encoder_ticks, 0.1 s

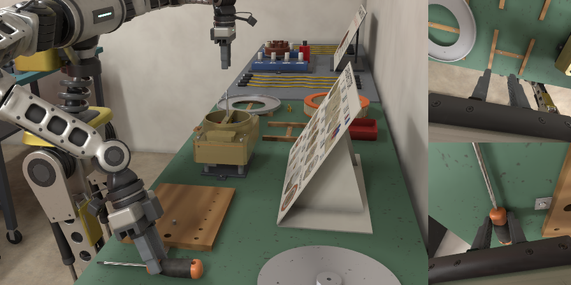R joints 74 84 -112 101 -130 37 40, 403 -482 21, 41 -15 -90, -1 98 -17, 28. L joints 103 77 -101 121 -86 90 -136, 355 323 213, 0 0 -100, 1 -100 0, 32. Torso joints 472. Base. Camera 693 -1163 529, -24 90 -36, 97 24 -4
2888,2999,775,3201,570,2471,2502,28,3224,2927,895,3427,1064,3071,503,32,472,0,0,2048

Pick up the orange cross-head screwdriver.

2888,2999,775,3201,569,2472,2502,16,3224,2927,895,3427,1064,3071,503,32,472,0,0,2048
